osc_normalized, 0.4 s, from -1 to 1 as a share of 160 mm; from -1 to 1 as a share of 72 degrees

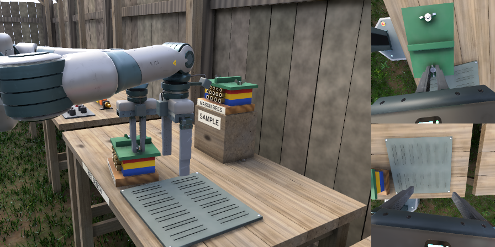R 538 -469 178, 0 0 -100, 0 -100 0, 128. L 504 -180 113, 0 0 -100, 100 6 0, 17. Base. Camera 289 -1192 495, 34 90 -28, 94 -35 2

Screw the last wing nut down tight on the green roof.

[0.000, 0.000, 0.000, 0.000, 0.000, 0.000, -1.00, 0.002, -0.006, -0.001, -0.003, 0.002, -0.678, 0.89, 0.000, 0.000, 0.000]
